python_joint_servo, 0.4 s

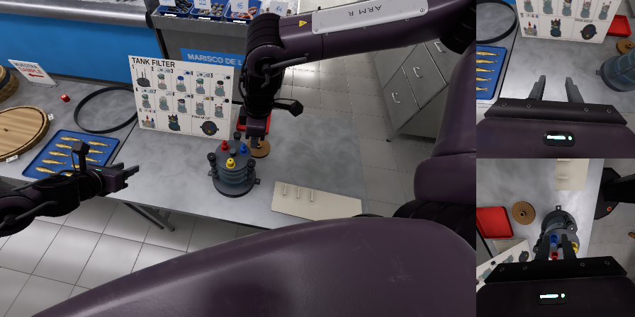R joints 115 40 -118 113 -72 13 95, 441 -165 249, 0 0 -100, -91 42 0, 23. L joints 91 78 -121 124 -16 -21 -92, 496 219 187, 63 -34 -70, -47 -88 1, 40. Torso joints 877. Base. Head -17 58. Camera 122 -16 713, 50 -15 -85, -29 -96 0
right.servo_j([2.014, 0.700, -2.065, 1.979, -1.255, 0.224, 1.663])
right.gripper.move(0.023)
left.servo_j([1.582, 1.369, -2.107, 2.162, -0.288, -0.365, -1.607])
left.gripper.move(0.040)
torso.move(0.877)
base.move(0.000, 0.000, 0.000)
head.move(-0.295, 1.018)

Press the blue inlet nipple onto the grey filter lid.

right.servo_j([2.133, 1.041, -2.158, 2.213, -1.335, 0.162, 1.540])
left.servo_j([1.583, 1.368, -2.106, 2.161, -0.289, -0.364, -1.606])
